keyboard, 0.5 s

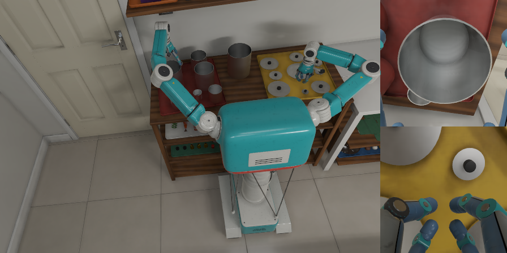R 536 1204 1181, 1 100 0, -100 1 -6, 23, tips 0 -18 123, 18 0 123, 0 18 123, -18 0 123. L -238 1056 1272, 0 100 -1, -52 -1 -86, 126, tips 0 77 121, 77 0 121, 0 -77 120, -77 0 121. Base. Camera 1267, -9 80 59, 99 11 0

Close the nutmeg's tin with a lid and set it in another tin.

R> d10 s45 L> a1 f54 s1
